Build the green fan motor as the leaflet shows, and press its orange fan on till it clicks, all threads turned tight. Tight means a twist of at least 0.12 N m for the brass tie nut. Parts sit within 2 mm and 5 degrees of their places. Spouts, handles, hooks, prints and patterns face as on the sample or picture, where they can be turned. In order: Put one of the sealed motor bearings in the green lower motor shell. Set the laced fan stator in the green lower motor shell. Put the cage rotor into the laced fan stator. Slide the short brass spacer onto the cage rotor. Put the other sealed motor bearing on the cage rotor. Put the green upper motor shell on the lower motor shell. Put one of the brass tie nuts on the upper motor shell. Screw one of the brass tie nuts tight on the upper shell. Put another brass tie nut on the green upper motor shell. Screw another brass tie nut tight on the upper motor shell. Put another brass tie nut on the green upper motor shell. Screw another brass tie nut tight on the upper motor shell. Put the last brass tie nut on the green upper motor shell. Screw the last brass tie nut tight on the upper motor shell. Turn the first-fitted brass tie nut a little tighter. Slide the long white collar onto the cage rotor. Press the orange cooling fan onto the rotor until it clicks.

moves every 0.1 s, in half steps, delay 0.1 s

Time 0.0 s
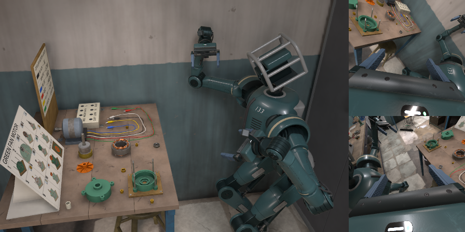C530 R540654629496552414401509510110e537698693 L554679507448543573562460568110e629715469

hold
R500498500 L500498500
R500490500e500490500 L500490500e500490500
R500480500e500480500 L500480500e500480500
R500472500e500472500 L500472500e500474500
R500466500e500466500 L500466500e500466500
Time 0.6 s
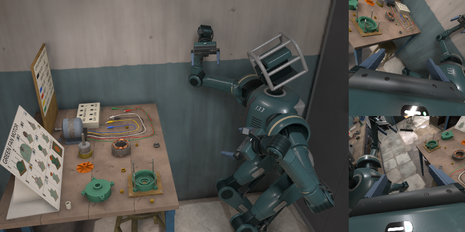C530 R540652629496552414401509510110e537696693 L554677507448543573562460568110e629712469

R500458500e500458500 L500458500e501456498
R500454500e499454497 L500454500e501454498
R500456500e498458499 L500456500e501456498
R500464500e500464500 L500464500e500464500
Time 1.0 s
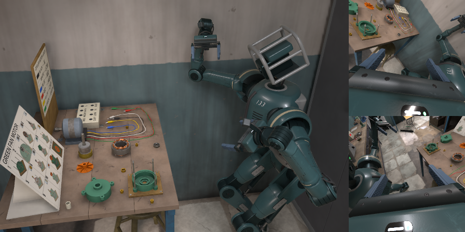C530 R540642629496552414401509510110e537687693 L554668507448543573562460568110e629703469

R500466500e500466500 L500466500e500466500
R500464500e500466500 L500464500e500464500
R500466500e500466500 L500464500e500466500
R500466500e500466500 L500466500e500466500
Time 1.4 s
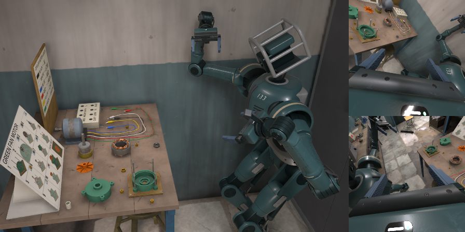C530 R540634629496552414401509510110e537678693 L554660507448543573562460568110e630695469

R500468500e502468501 L500470500e502468501
R500464500e500464500 L500464500e500464500
R500466500e500466500 L500464500e497466501
R500462500e500462500 L500462500e500464500
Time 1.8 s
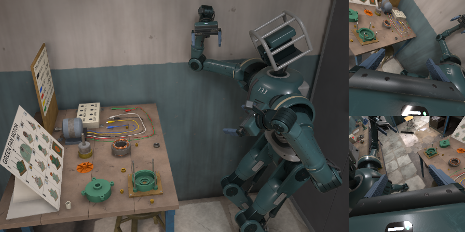C530 R540626629496552414401509510110e537671693 L554652507448543573562460568110e630687469

R500462500e500462500 L500462500e500462500
R500462500e500462500 L500462500e500462500
R500464500e500464500 L500464500e500464500
R500464500e500464500 L500466500e500466500
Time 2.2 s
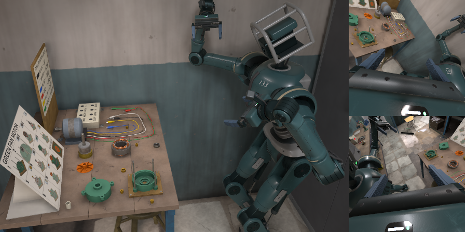C530 R540618629496552414401509510110e537662693 L554643507448543573562460568110e630679469

R500466500e500466500 L500466500e500466500
R500466500e500466500 L500466500e500466500
R500466500e500466500 L500466500e500466500
R500468500e500468500 L500468500e500468500
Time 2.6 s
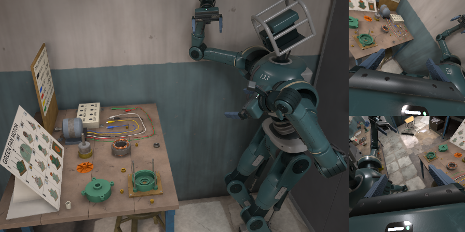C530 R540610629496552414401509510110e537654693 L554636507448543573562460568110e630671469

R500470500e500468500 L500468500e500468500
R500468500e500468500 L500466500e500466500
R500466500e500466500 L500466500e500466500
R500468500e502468501 L500468500e499470502
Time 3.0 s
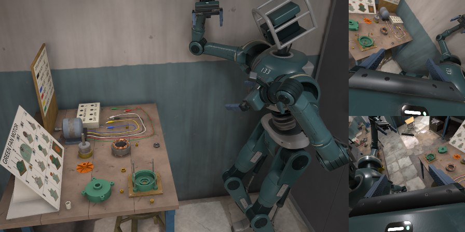C530 R540603629496552414401509510110e537647693 L554628507448543573562460568110e630663469

R500462500e502462501 L500464500e499464502
R500460500e502460501 L500462500e499462502
R500466500e501466503 L500468500e499468502
R500476500e501476503 L500476500e499476502
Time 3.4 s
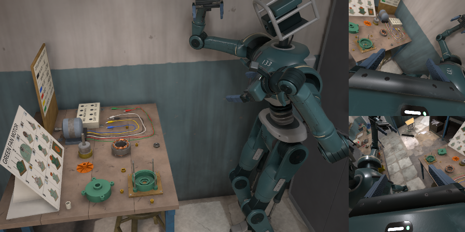C530 R540595629496552414401509510110e537639693 L554620507448543573562460568110e629655469

R500486500 L500484500e497484501
R500494500
hold
hold
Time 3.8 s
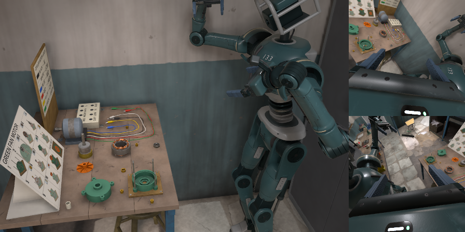C530 R540591629496552414401509510110e537635693 L554617507448543573562460568110e629652469

hold
hold
B501498506
B504494517
B508489528
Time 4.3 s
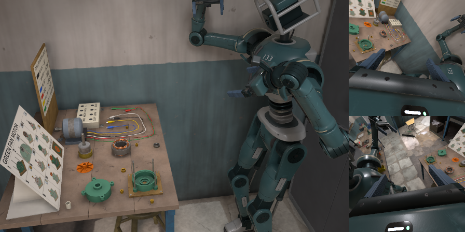C530 R540591629497552414401509509110e536635693 L555617506447543573561460568110e630652469

B511485539
B513481549
B515479558
B517476564
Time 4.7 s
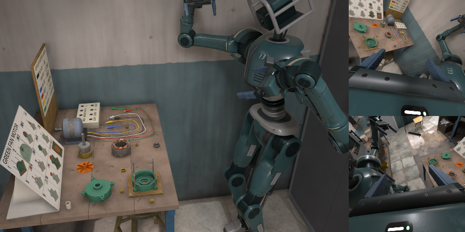C530 R531591623508552415401509496110e521635687 L562617504438543565551460576110e640652476

B519474570
B520473574
B521473575
B520473575
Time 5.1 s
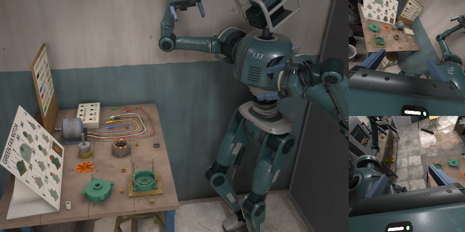C530 R518591611527552419404509474110e495635672 L575616502425543550533460585110e656652491

B520474574
B519475570
B517476564
B515479557
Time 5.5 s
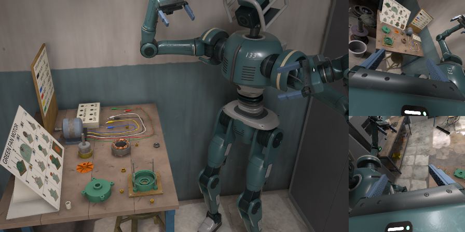C530 R508591596544552427412509453110e472635650 L588616502416543532514460591110e670652510

B513482549
B510485540
B507489529
B505494517
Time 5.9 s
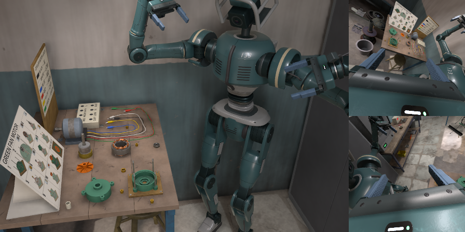C530 R504591585554552434420509441110e459635632 L596617504412543520501460592110e677652525

hold
hold
hold
hold
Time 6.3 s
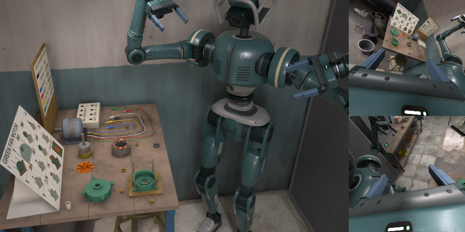C530 R503591584556552435421509440110e457635628 L597617504412543518499460592110e678652527

hold
hold
hold
R500504500502500501460
R496528500505502503460e492510535
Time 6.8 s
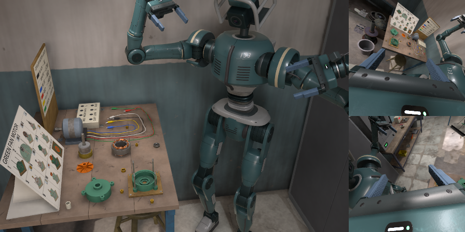C530 R503591584556552435421509440110e457635628 L597617504412543518499460592110e678652527

R490556501510504506460e485522564
R486580503516508508460e485528587
R483598504518508509463e492530592
R482608503520508510500e499538573
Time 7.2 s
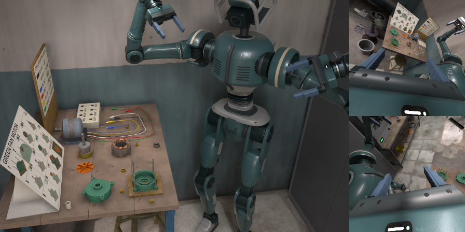C530 R502602584551559437418510443082e455639641 L597617504412543518499460592110e678652527

R482612503521510511500
R480612502521510511500
R480612502521510511500
R482610503521510511500
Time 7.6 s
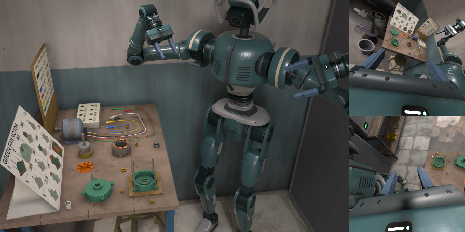C530 R498627585542572444414512451054e455648655 L597617504412543518499460592110e678652527

R481610504521510511500
R481610504521510511500
R481610504521510511500
R482610503520510510500
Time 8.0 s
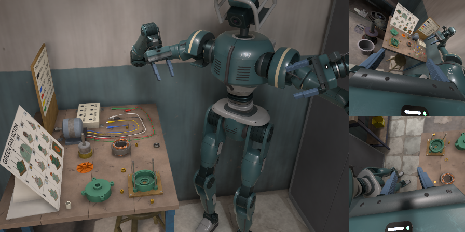C530 R494652586532583455409512459054e458654666 L597616504412543518499460592110e678652527

R481610504520510510500
R481608504521508511500
R481608504521508511500
R479608503521510511500
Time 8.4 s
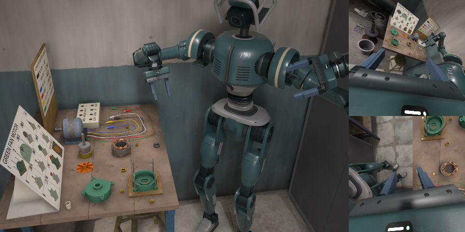C530 R490677587522592467406511467054e461659671 L597616504412543518499460592110e678652527

R481608504520510513500
R481608504520510513500
R481608504520510510500
R482608505520510510500
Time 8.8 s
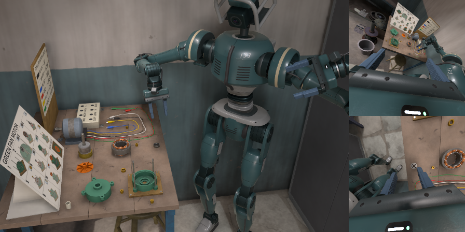C530 R485701588512597481403507476054e463666669 L597616504412543518499460592110e678652527

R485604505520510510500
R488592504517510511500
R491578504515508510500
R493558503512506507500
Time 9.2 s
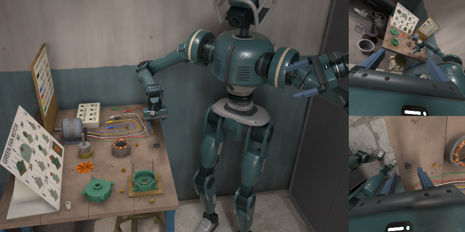C530 R482724589504600495401503484054e466674665 L597616504412543518499460592110e678652527

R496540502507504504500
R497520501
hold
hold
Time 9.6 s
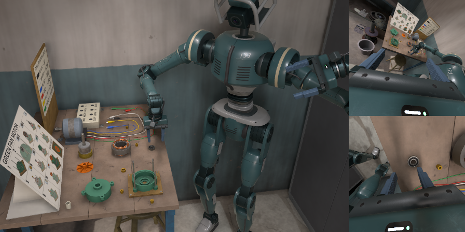C530 R481734590500600501401500487054e468678663 L597616504412543518499460592110e678652527

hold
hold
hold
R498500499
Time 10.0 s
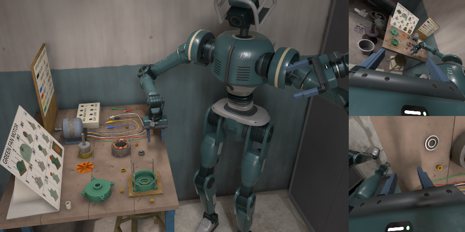C530 R481734590500600501401500487054e468678663 L597616504412543518499460592110e678652527

R485500486502506501500
R470500472502514501500
R457500459500520500500
R452498453498522499500
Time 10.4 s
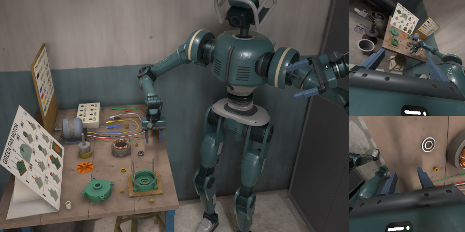C530 R477734587500600501400500492054e468678660 L597616504412543518499460592110e678652527

R454498457500522500500
R461500464500520500500
R470500472500514500500
R478498479500510500500
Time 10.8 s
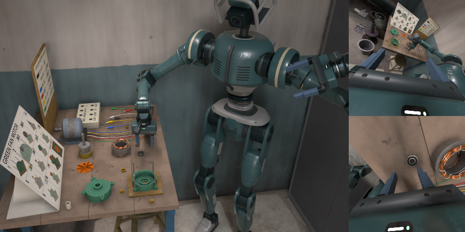C530 R467734577500600502400500508054e468680651 L597617504412543518499460592110e678652527

hold
R498500496
hold
hold
R497510498
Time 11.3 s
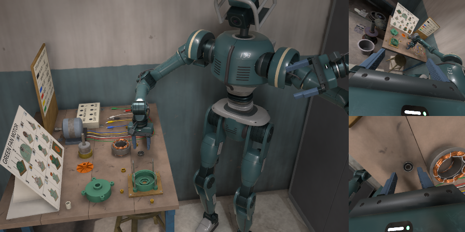C530 R465734575500600502401500513054e468680648 L597616504412543518499460592110e678652527

R490522496
R493528496498500499500
R497526498497500501487
R498520499
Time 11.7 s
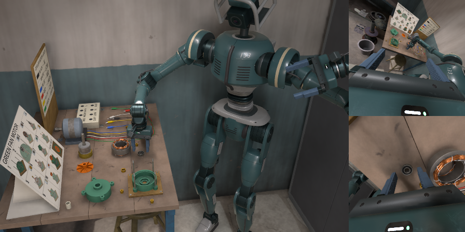C530 R463738574501600501401501513054e468681648 L597616504412543518499460592110e678652527

R498514499
R500508500
hold
hold
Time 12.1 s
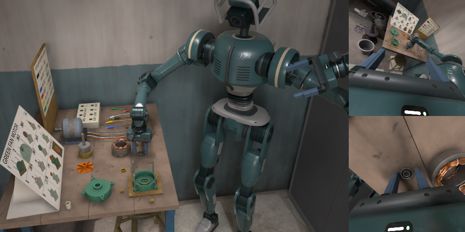C530 R463741574500600500401500513041e469682648 L597616504412543518499460592110e678652527

R500500500500500500480
hold
hold
hold
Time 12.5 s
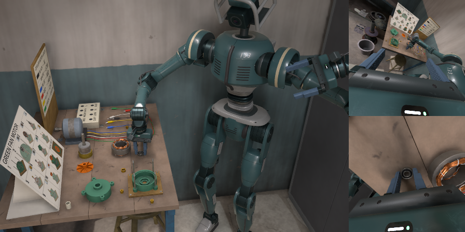C530 R463741574500600500401500513031e469682648 L597616504412543518499460592110e678652527

hold
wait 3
R501484498
R500468493
R502456475502498501500e498496473
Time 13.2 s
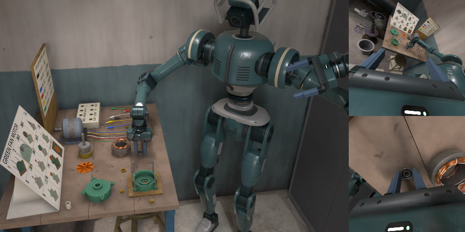C530 R463739573500600500401500512031e469681648 L597616504412543518499460592110e678652527

R507450452500496500500
R508448432500496500500
R509448418500494500500
R512450410500494500500
